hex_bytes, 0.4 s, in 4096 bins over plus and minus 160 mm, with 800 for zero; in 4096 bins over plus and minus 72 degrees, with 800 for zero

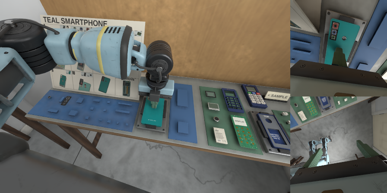R 433 132 -49, 0 100 0, 96 0 -28, 110. L 37 386 284, 0 100 2, 98 0 -17, 0. Base. Head 16 50. Camera 418, 0 76 64, 100 0 0

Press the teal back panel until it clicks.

8008008008008008000007FC7E26B57F97FB7F2A2E800800800800800
